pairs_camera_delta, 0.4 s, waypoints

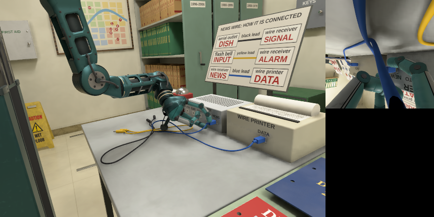R 146 55 705, 85 50 -15, 47 -61 63, 34, tips 0 29 106, 22 13 153, -18 11 153. Base. Camera 298, -8 -96 -27

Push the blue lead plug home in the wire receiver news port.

position x=+3 y=+1 z=-1 grip=+1 thumb thumb_x=+0 thumb_y=+0 thumb_z=-1 index index_x=+0 index_y=+0 index_z=+0 middle middle_x=+0 middle_y=+0 middle_z=-1 | base forward=+0 left=+0 turn_left=+0.0
